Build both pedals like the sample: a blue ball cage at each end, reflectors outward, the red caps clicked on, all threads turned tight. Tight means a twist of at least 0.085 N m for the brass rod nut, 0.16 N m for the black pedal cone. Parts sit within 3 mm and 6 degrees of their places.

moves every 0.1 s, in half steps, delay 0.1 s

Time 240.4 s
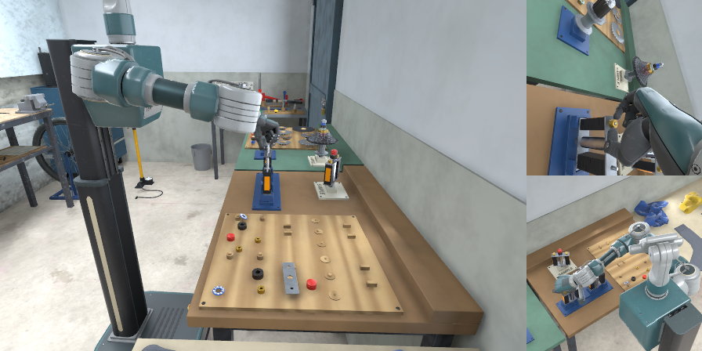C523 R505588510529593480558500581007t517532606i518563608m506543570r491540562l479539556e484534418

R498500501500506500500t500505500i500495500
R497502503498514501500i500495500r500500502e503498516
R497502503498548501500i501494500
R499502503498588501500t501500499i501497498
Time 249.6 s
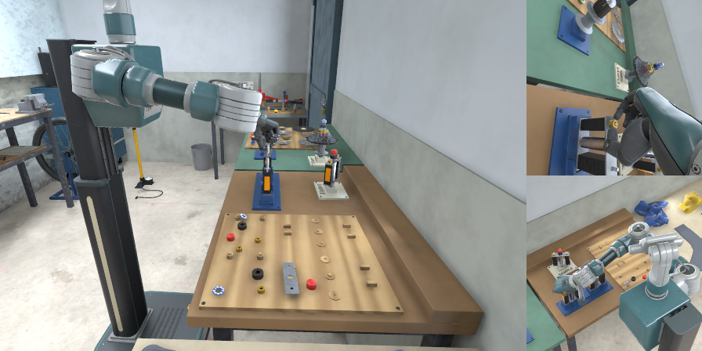C523 R505588510529593479558500581006t518532606i518563608m507543568r490540560l479540554e484534418

Rl500500502
R499500503500502500500t500504500i501495500m500500502r500500505l500501504
R497500503500508500500t500505500l500501503
R497500503500524500500i501494500
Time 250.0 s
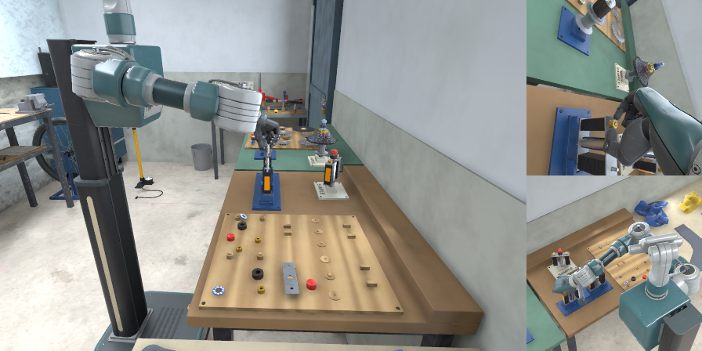C523 R505588510528594479558500581006t518532607i518562608m507543573r491540563l479539558e484534418

R497502503498564501500t500499499i500499499e504514562
R499502503498602501500t500503497i501495497m500500499r500500499l500500499
R497500503497620499500t501508495i502492495m500500497r500500497l500500497
R496498502497622499500t502511494i502490494l501500497e483536616
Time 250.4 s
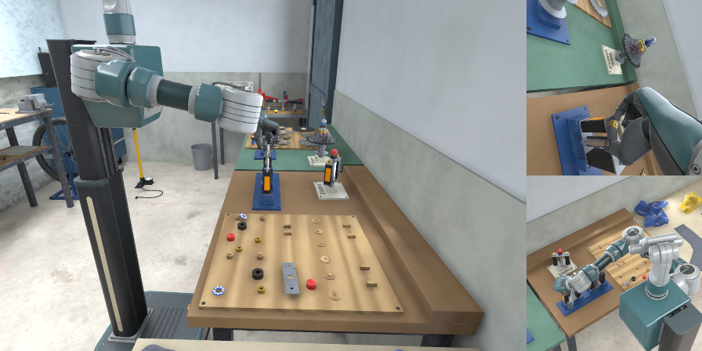C523 R505588510517594470586500551003t518533606i519558608m507543574r490540566l479539559e484537429

R496498502497618499500m500500497r500500497e489488609
R495500503497614499500t501511494i501489494m500500497r500500497l501501498e497424603
R496498502497616499500t501511495m500500497l500500498e494398597
R498496501497612499500m500500497r500500497l500500498e485416586
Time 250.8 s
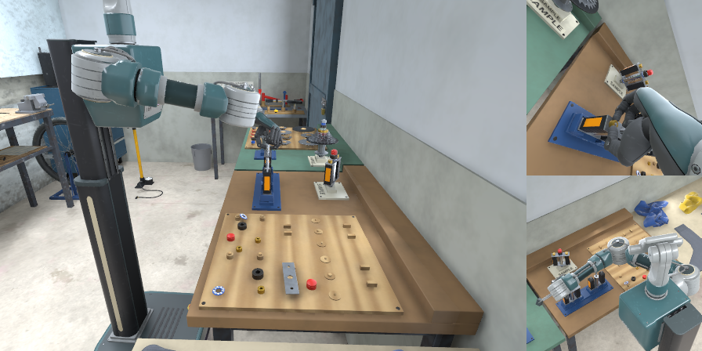C523 R503588510490594467595500470001t518535605i518558607m507543570r491540562l479540556e482534451

R498496501499574498500m500500497l500500498e487454552
R498496501500530500500m500500497r499501497l500501498
hold
Rm500501498l500501498
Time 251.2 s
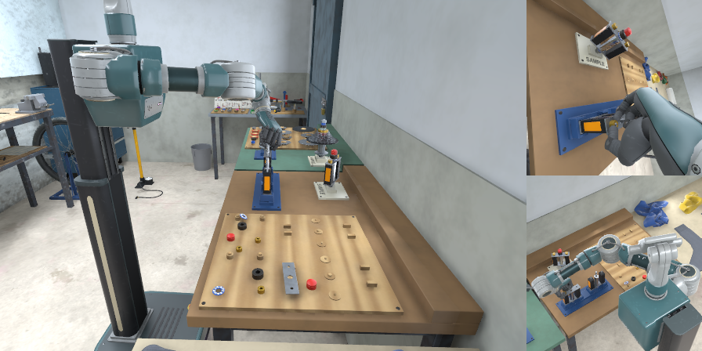C523 R503588510475594476567498426001t518535606i518558608m507543566r490540559l479540553e480523462

R496498502
R496498502500498500500t501508496i502491495r500501499
R498498501500486500500t500503499i500497499m500499500r500501500l500500501
R500500500500466500500t500499500i500501500m500499501r500500501e506508480
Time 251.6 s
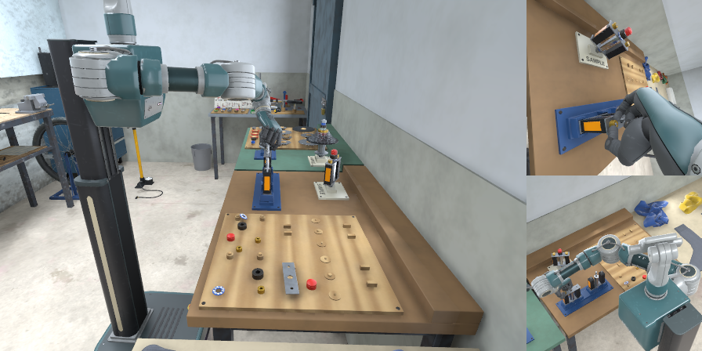C523 R503588510475594475568498426001t518535606i518559608m507544564r490541557l478541552e480523462

R500500500502432499500t500498500e514528454
R499500498503402501500t500498500i500502500e519542427
R499500498502388499500t500497500i500502500e518544410
R498500496500386500500t500498500e512550402
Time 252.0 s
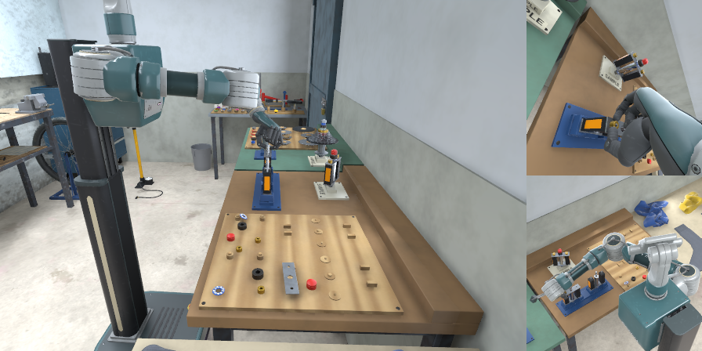C523 R504588510490594466596500472004t518533606i518560608m507543565r490541558l478541553e482528454

R497500499500384500500i500502500e504556390
R499500498500384500500
R499498498502386499500t500501500
R497498499502392499500
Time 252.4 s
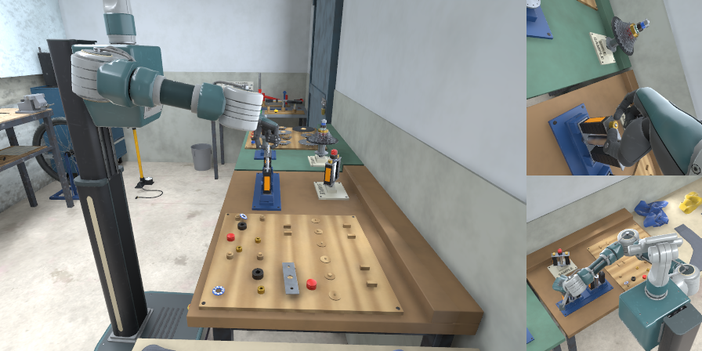C523 R505588510518593469586500551007t518531606i518563608m507543565r490541558l478541553e484536433

R497500499502430499500i500499500
Ri500500499m500500504r500500502l500500502
R499502503501496502500m500500506r500500504
Rt500499500m500500506l501498503
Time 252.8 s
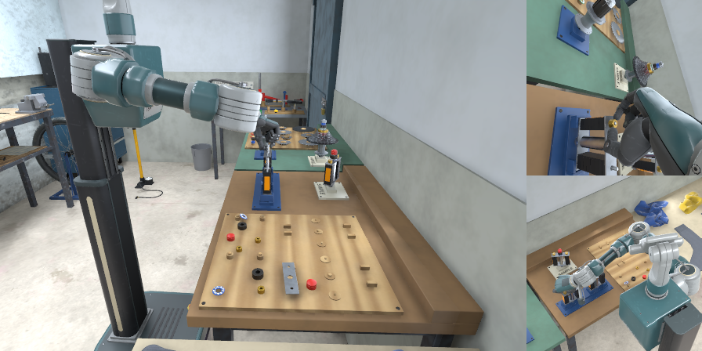C523 R505588510529593480558500581006t518532606i518562608m507543567r490541559l478541554e484533418

Rm500500505l501498503
R498500501500502500500t500502500i500498500m500501504r500499505l501499505
R496500502500506500500t500505500i500496500
R497500503498518501500i500496500r500500503l500500502
